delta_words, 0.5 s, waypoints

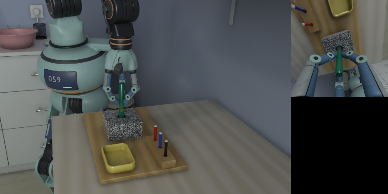R -62 327 781, 0 100 0, -87 0 50, 13, tips 0 -16 147, 12 8 147, -11 6 147. Base. Camera 446, 1 38 93, 100 -2 0

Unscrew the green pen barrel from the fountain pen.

R near 1 ccw 65 close 13t500513494i486490491m514494491 B500500500
